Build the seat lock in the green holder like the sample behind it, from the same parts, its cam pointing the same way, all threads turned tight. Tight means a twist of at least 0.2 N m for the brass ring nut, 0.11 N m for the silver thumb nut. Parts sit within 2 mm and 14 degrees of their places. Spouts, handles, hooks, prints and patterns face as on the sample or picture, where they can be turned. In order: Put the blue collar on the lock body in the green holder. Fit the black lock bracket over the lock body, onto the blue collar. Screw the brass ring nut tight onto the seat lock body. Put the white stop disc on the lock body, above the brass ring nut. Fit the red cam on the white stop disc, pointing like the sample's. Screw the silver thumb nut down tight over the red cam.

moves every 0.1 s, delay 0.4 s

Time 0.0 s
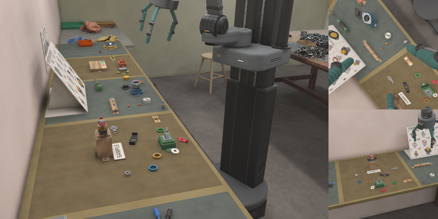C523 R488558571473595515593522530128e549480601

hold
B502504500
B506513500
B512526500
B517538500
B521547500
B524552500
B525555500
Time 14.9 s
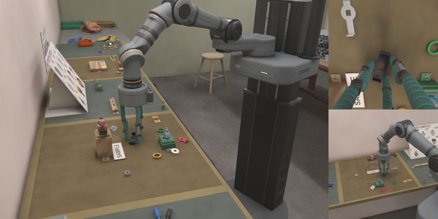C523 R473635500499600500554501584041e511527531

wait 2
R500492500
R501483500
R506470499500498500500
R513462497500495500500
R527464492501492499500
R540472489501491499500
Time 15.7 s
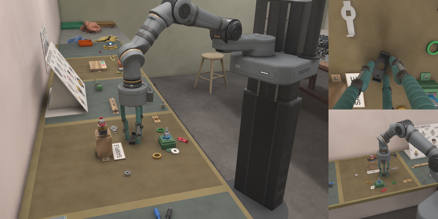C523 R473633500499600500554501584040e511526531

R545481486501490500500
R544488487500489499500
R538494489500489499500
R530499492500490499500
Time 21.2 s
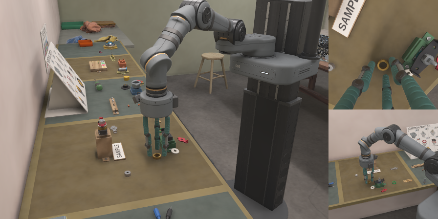C523 R494631471500600500500500600039e525529512

hold
R500501500500500500483
hold
hold
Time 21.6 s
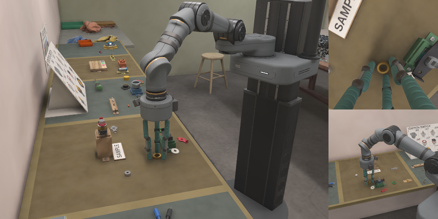C523 R494634471500600500501500600039e524530512

hold
hold
hold
R500500500500500500492
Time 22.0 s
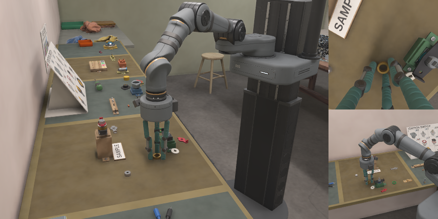C523 R494634471500600500501500600029e524530512

hold
hold
hold
hold
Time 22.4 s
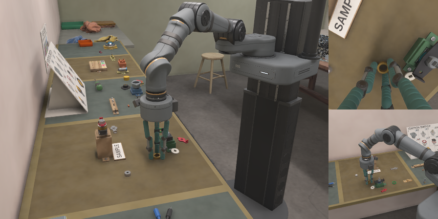C523 R494634471500600500501500600028e524530512

hold
R500493500
R500485500
R501474501500498500500
R502465504500496500500
R506462514501495499500
R510466525501493499500
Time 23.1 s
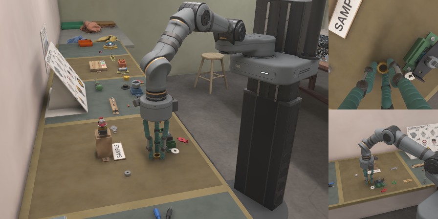C523 R494633471499600499501501600027e524529512

R513476531501492500500
R514487533501492500500
R512496529501492499500
R510501524501492499500
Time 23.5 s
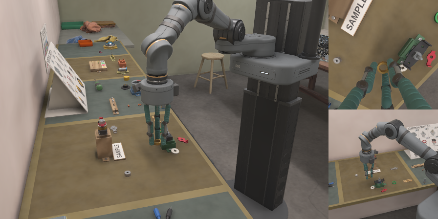C523 R495620473499600499496501600027e527519516

R506506515500493499500
R504509508500495499500
R501507503
R500503500
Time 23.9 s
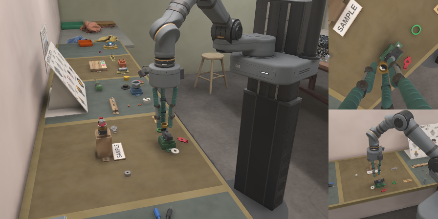C523 R500613487499600500484500599027e530507527

hold
hold
hold
hold
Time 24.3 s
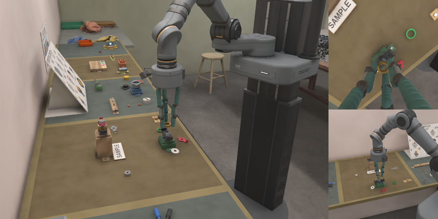C523 R502615491500600500477500597027e530506530

hold
R500501500
R500504500
R500505500
R500505500
R500505500
R500505500
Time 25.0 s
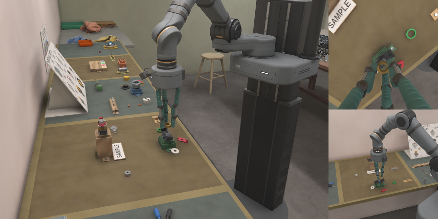C523 R502616491500600500477500597027e530506530

R500505500
R500506500
R500506500
R500505500
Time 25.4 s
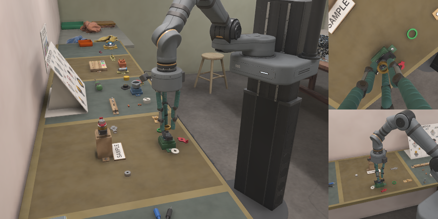C523 R502618491500600500477500597027e529507529

R500505500
R500505500
R500505500
R500505500
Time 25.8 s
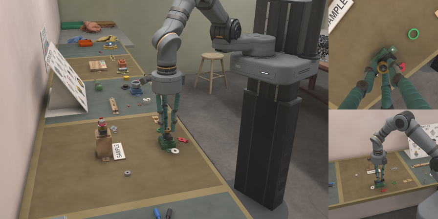C523 R502621491500600500477500597027e529509528

R500504500
R500500500
hold
hold
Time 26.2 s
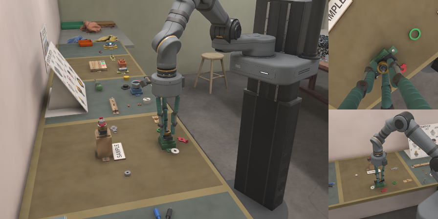C523 R502623491500600500477500597027e528510527

hold
hold
hold
R500500500501522500500
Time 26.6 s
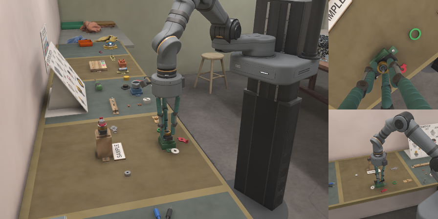C523 R502623491500600500477500597027e528510527

R500500500500545500500
R500500500500554500500
R500500500500552500500
R500500500501539500500
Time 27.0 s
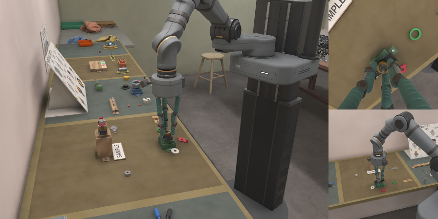C523 R502623491500600500477500597027e528510527

R500500500500525500500
R500500500500519500500
R500500500500518500500
R500500500500518500500
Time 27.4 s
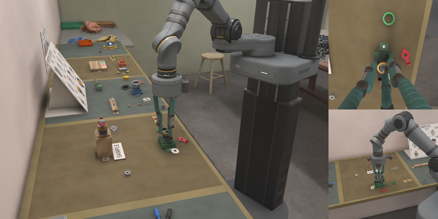C523 R502623491500600500554500584027e528509526

R500500500500520500500
R500500500500533500500
R500500500500547500500
R500500500500553500500
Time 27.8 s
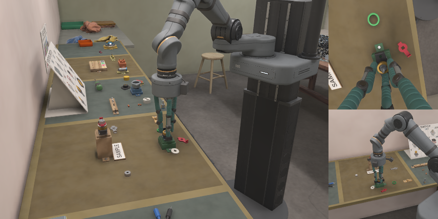C523 R502623491500600500576500564027e528509526

R500500500500554500500
R500500500500554500500
R500500500500552500500
R500500500500539500500
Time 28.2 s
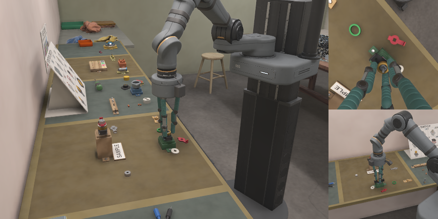C523 R502623491500600500599500513027e529509525

R500500500500525500500
R500500500500519500500
R500500500500518500500
R501500500500518500500
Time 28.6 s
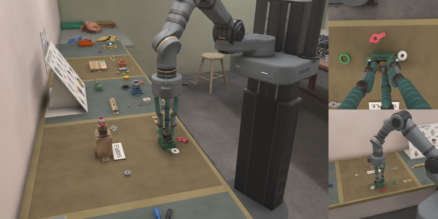C523 R502623491500600500580500440027e529508524

R500500500500521500500
R500500500500533500500
R500500500500546500500
R501500500500553500500
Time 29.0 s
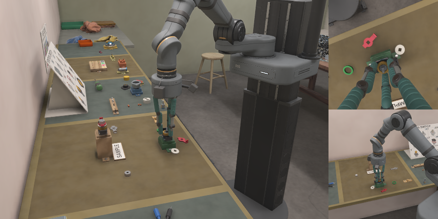C523 R502623491500600500561500421027e529508524

R501500500500554500500
R501500500501554500500
R500500500501554500500
R501500500500555501500
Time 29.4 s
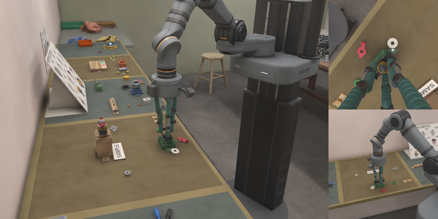C523 R502623491500600500506500400027e529507523

R501500501500555501500e501499500
R500500501500554500500
R500500501500554499500
R500500500500554500500
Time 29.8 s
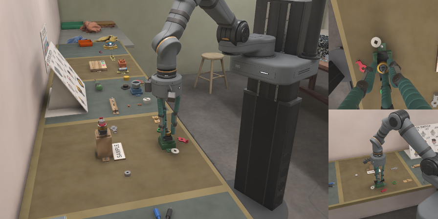C523 R502623491500600500431500428027e530507521

R501500500501554501500
R501500500500555500500
R500500500500551500500
R500500500500531500500
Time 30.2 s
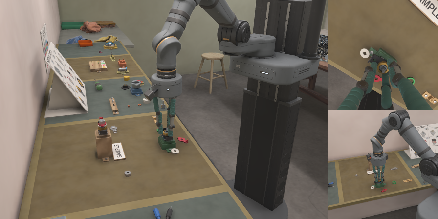C523 R502623491500600500400500502027e530506521

R501500500500511500500
hold
hold
R500500500501500500510
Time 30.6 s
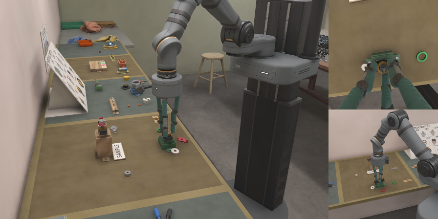C523 R502623491499600500429500570027e531506519

R500500500501500500505
hold
R500500500
R500500500500496500500
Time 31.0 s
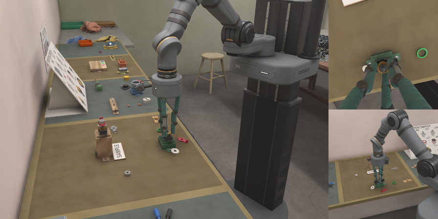C523 R502623491499600500432500573028e532506519

R500500500500476500500
R500500500500454499500
R499500500500444499500
R499500500499443500500
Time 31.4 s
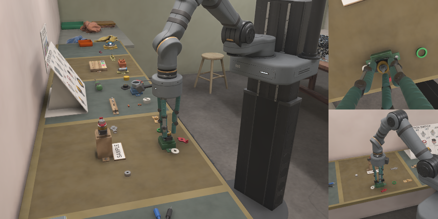C523 R502623491499600500431499573032e532506519

R500500500499443500500
R500500500500442500500
R500500500500442500500
R500500500500443499500
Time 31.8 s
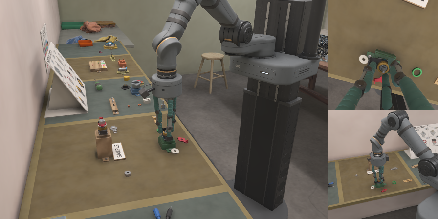C523 R502623491500600500401500513032e531506520

R500500501500443499500
R500500500500443500500
R500500500500442500500
R500500500500442500500
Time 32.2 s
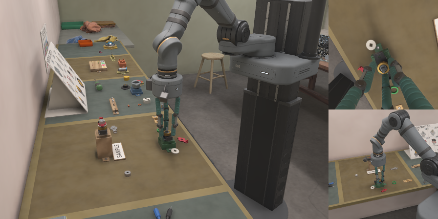C523 R502623491499600500426499433032e530506521

R500500500500443499500
R500500500500443499500
R500500500500442500500
R500500500500442500500
